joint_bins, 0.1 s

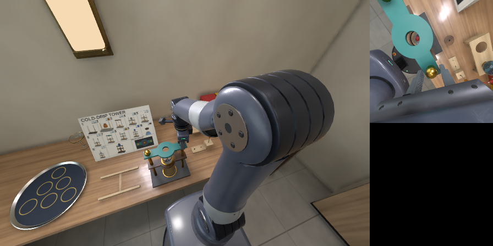R joints -4 11 109 0 60 105, 373 25 278, 0 0 -100, 98 -19 0, 42. Torso joints 536. Base. Camera 17 128 803, 66 -22 -72, -31 -95 0

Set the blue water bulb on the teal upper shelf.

128 128 128 128 128 128 98 128 128 128 128
